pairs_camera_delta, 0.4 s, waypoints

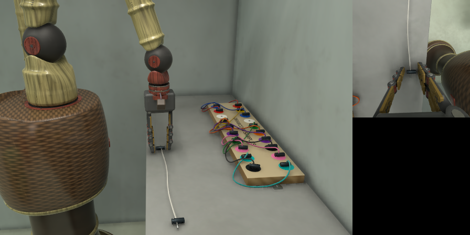R -52 86 984, 0 93 38, -99 6 -15, 40. Base. Camera 475, 0 -93 -37

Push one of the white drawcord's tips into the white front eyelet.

position x=+0 y=+0 z=+0 grip=-13 | base forward=+0 left=+0 turn_left=+0.0
